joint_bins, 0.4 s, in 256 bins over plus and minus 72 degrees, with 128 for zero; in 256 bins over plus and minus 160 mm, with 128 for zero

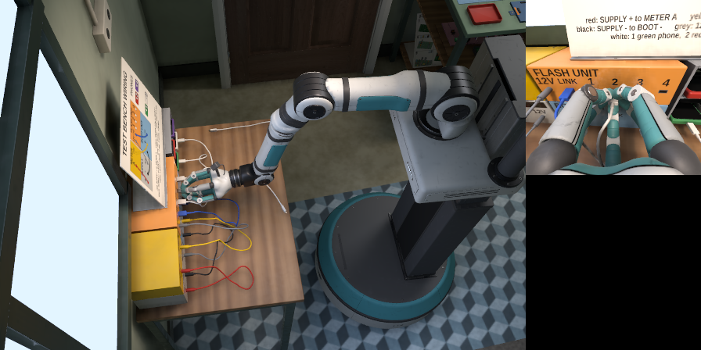R joints 5 84 83 -11 -71 148, 797 -20 906, 99 10 -10, -3 -57 -82, 7, tips 0 -10 145, 9 -3 145, 9 11 146, -7 9 146, -11 -6 146. Torso joints 848. Base. Camera 626 781 2360, -5 -49 -87, -99 11 0

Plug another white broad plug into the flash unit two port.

128 129 126 128 130 128 0 128 128 128 128 128 128 128 128 128 128 128 128 128 128 128 128 128 128 128
